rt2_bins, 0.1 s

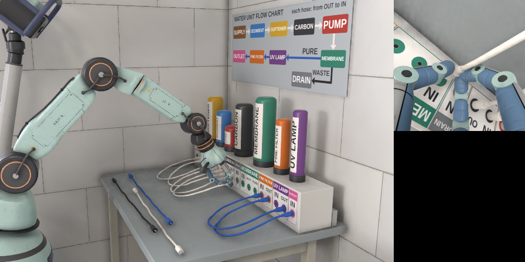R 637 -64 60, 47 -11 -87, -13 97 -19, 6, tips 0 -15 145, 3 7 143, -7 7 145. Base. Camera 4 -1270 523, 39 90 -20, 92 -39 0

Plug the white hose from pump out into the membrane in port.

0 128 128 128 128 128 128 214 128 127 130 130 129 130 126 129 130 128 128 128
